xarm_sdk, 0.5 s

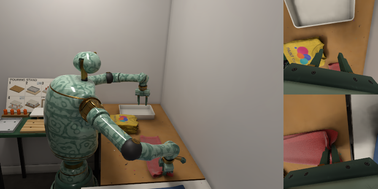R 450 -398 17, 8 30 -95, -25 -92 -31, 8. L 574 194 198, 4 -2 -100, 80 -60 5, 48. Base. Camera -174 -1295 878, 42 84 -34, 90 -42 7
right.set_servo_cartesian([449.8, -397.8, 16.6, -162.1, -0.1, -15.5])
right.set_gripper_position(60)
left.set_servo_cartesian([574.1, 194.3, 197.8, 177.4, -0.6, 53.2])
left.set_gripper_position(373)
base.move(0.0, 0.0, 0.0)

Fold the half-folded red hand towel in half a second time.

right.set_servo_cartesian([452.3, -390.9, 24.5, -162.3, -0.2, -15.2])
right.set_gripper_position(35)
left.set_servo_cartesian([574.3, 194.4, 197.7, 177.4, -0.6, 53.2])
